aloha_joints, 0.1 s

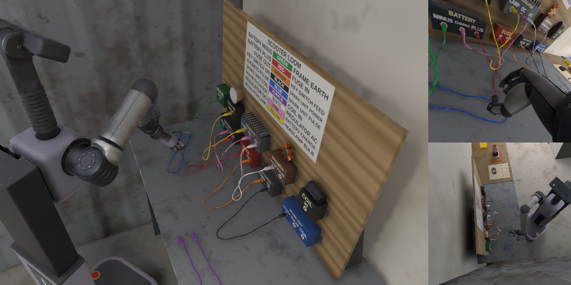R joints 119 -2 28 99 91 63 1, 512 -88 85, 35 2 -94, 10 -100 1, 12, tips 14 22 91, 14 57 91, 5 36 63, -8 34 55. Torso joints 799. Base. Camera -340 -833 1062, 64 41 -65, 54 -84 0
[2.071, -0.039, 0.495, 1.733, 1.582, 1.107, 0.011, 0.15, 0.014, 0.022, 0.091, 0.014, 0.057, 0.091, 0.005, 0.036, 0.063, -0.008, 0.034, 0.055, 0.799, 0.000, 0.000, 0.000]

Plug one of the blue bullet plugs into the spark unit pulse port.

[1.929, -0.081, 0.539, 1.519, 1.653, 1.122, -0.312, 0.15, 0.014, 0.021, 0.090, 0.014, 0.058, 0.092, 0.006, 0.036, 0.063, -0.008, 0.034, 0.055, 0.799, 0.000, 0.000, 0.000]
